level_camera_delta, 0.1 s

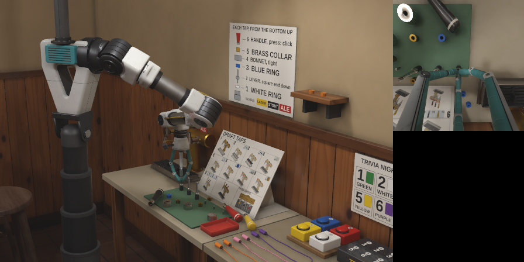R -72 822 2279, 0 100 0, -5 0 100, 4, tips 0 -10 199, 7 4 200, -7 4 200. Base. Camera 882, 0 25 97, 100 0 0

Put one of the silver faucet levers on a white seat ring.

R497456515500500500496t500504499i493497497m506496498 B500500500
